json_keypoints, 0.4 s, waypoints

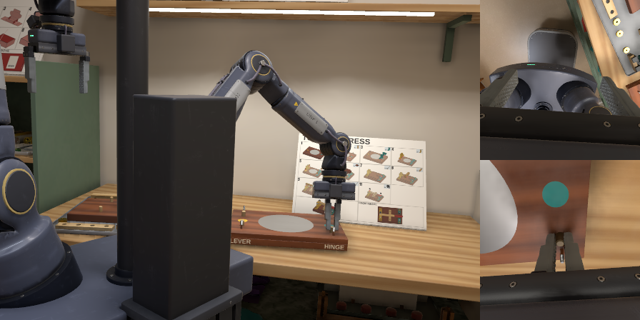R -106 -616 54, -15 20 -97, -81 -59 0, 10. L 304 -53 403, 0 0 -100, 0 -100 0, 110. Base. Camera -648 466 436, 62 -76 -17, -77 -64 4
{"right": {"points": [-88.2, -639.4, 170.4, -93.9, -606.8, 54.1, -118.4, -624.9, 54.2]}, "left": {"points": [304.0, -53.5, 523.5, 303.8, -118.3, 403.3, 303.8, 11.7, 403.6]}, "base": [0.0, 0.0, 0.000]}

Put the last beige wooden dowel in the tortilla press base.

{"right": {"points": [-88.4, -639.4, 169.7, -89.1, -603.3, 53.3, -123.4, -628.5, 53.4]}, "left": {"points": [304.0, -53.6, 523.6, 303.9, -118.4, 403.5, 303.9, 11.6, 403.7]}}
